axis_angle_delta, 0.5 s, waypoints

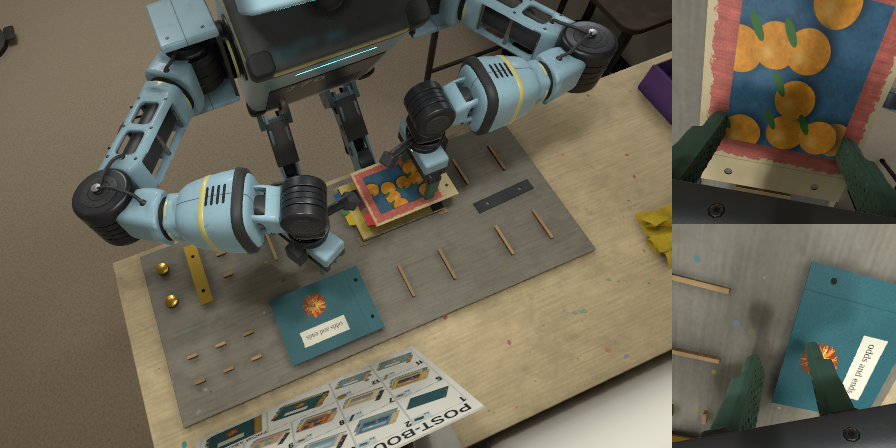R 488 -181 100, 0 -1 -100, 89 46 0, 36. L 385 86 72, 0 1 -100, -100 0 0, 91. Base. Camera 847 -250 954, -43 14 -89, 39 92 -4

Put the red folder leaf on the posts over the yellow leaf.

right position: 0.0 0.0 0.1; rotation: 0.61 -0.79 -0.01 0.1
left position: 0.1 -3.1 -1.3; rotation: -0.92 -0.40 -0.07 0.5; gripper: 8.1
